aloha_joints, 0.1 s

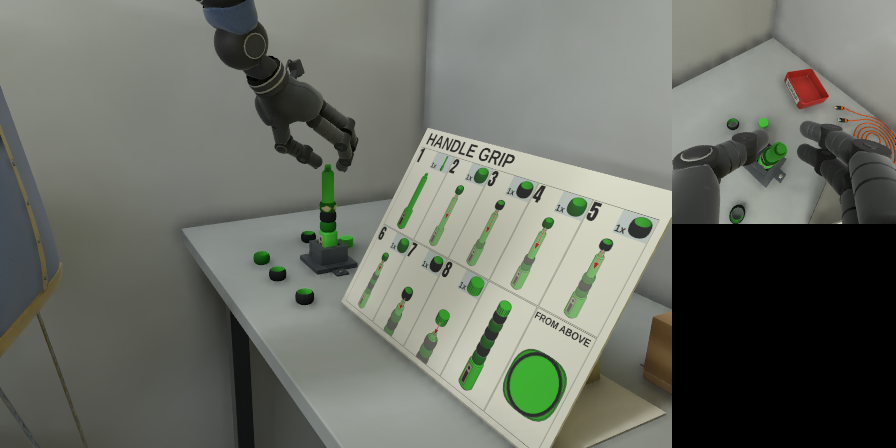R joints 125 4 -105 126 -53 -20 -118, 588 276 197, 49 45 -74, 82 -54 21, 34, tips 0 -29 176, 15 28 178, -15 27 178. Torso joints 546. Camera 521 -776 431, 7 94 -32, 100 -8 0
[2.188, 0.072, -1.826, 2.200, -0.923, -0.350, -2.058, 0.22, 0.000, -0.029, 0.176, 0.015, 0.028, 0.178, -0.015, 0.027, 0.178, 0.546]

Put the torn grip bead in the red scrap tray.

[2.150, 0.048, -1.867, 2.205, -0.907, -0.415, -2.058, 0.20, 0.000, -0.027, 0.176, 0.015, 0.027, 0.177, -0.015, 0.027, 0.178, 0.545]
